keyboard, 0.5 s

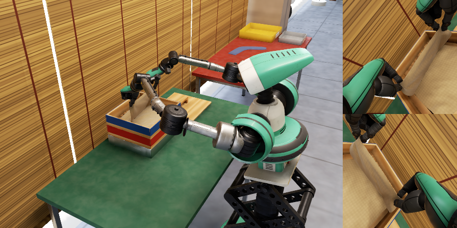R -118 840 1681, -9 99 9, -99 -9 6, 0, tips 14 36 125, 17 48 125, 7 45 63, -10 43 56, -22 42 51. L -207 839 1512, -9 100 4, 60 8 -79, 0, tips 7 -45 123, 18 -46 124, 6 -45 63, -10 -43 56, -22 -42 51. Base. Camera 1095, 0 51 86, 100 1 0

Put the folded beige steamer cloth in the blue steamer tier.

R> d9 f13 s6 k1 e1 L> d10 f15 s6 l1
